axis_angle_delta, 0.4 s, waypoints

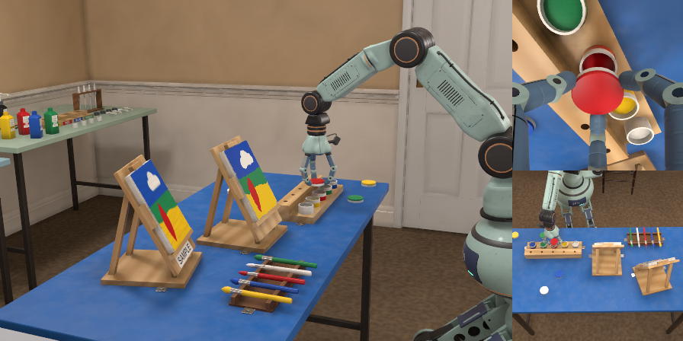R 467 -244 88, -1 0 -100, -26 96 0, 47, tips 0 -31 146, 28 16 146, -27 16 146. Base. Camera 427 1634 608, 12 -96 -25, -99 -12 -1

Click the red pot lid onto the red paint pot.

position: -0.2 -0.1 -1.3; rotation: -0.71 0.70 0.00 4.9; gripper: 3.2; thumb: 0.0 0.9 -0.3; index: -1.0 -0.6 -0.3; middle: 1.0 -0.6 -0.4
base: 0.0 0.0 0.0
